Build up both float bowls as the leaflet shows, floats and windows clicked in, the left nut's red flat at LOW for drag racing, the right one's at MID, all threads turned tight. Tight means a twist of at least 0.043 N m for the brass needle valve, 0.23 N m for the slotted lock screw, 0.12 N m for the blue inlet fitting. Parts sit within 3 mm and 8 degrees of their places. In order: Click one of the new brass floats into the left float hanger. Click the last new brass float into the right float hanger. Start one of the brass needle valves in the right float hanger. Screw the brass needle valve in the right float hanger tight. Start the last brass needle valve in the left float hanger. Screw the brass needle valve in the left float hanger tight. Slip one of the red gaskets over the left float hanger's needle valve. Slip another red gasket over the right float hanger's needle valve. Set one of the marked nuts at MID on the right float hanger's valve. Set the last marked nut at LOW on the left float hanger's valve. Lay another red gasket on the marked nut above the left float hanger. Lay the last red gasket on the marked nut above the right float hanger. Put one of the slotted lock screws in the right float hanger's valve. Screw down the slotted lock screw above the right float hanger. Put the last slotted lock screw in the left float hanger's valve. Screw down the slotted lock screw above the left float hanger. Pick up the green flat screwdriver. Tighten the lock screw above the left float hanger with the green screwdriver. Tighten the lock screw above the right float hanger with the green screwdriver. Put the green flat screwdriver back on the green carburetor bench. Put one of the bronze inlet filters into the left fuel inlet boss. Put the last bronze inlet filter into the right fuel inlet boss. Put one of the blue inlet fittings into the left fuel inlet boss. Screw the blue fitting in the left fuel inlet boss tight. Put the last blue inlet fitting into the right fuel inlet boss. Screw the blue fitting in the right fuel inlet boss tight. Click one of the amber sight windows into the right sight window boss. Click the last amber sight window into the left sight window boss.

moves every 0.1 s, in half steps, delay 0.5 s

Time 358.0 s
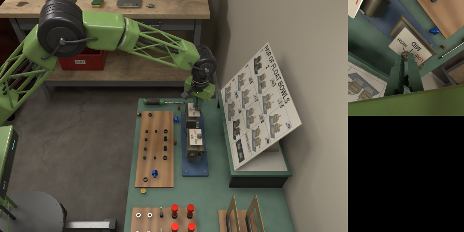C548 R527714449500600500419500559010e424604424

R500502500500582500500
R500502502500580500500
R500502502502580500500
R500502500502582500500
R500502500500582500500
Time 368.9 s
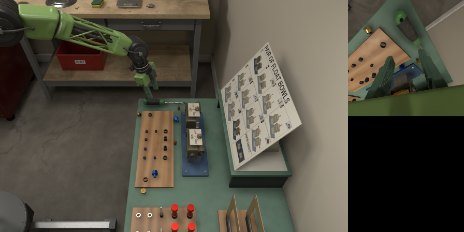C548 R478725484527596496531495595050e367610446

hold
hold
hold
R506518500
R512534499500498500500
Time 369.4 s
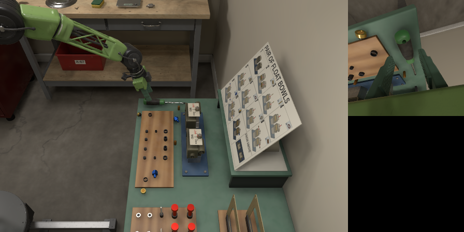C548 R474736489531595499501501600050e367611450

R512540499
R510532499
R510530499
R508528499
R504512500502500500500
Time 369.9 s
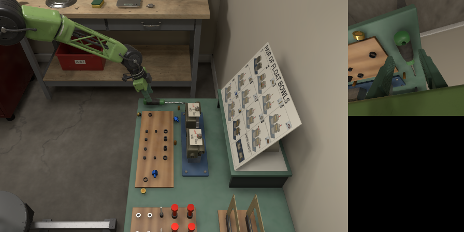C548 R475737489531595499502500600050e368613450

hold
hold
R500500500500500500460
R500500500500500500460
R500500500500500500460
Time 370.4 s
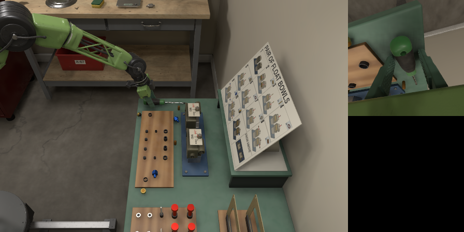C548 R478747489531595499501501600050e373619451

R500500500500500500463
hold
hold
hold
hold
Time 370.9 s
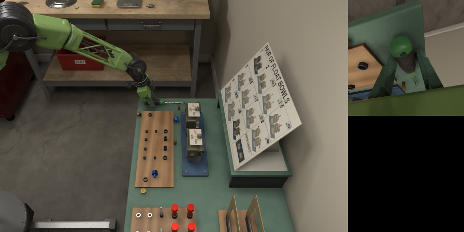C548 R478747489531595500501500600037e373619451

R500476500
R500448500500502500500
R500416500506512502500
R500398502516526505500
R498388500527540510500
R498386502533550514500
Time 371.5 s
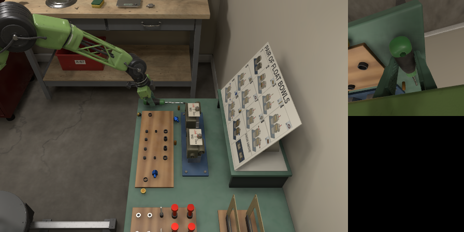C548 R478747489531595500501500600033e373619451

R500388504537554518500
R502390502539552519500
R509396489541552521500
R519404479542552523500
R534418462542550525500
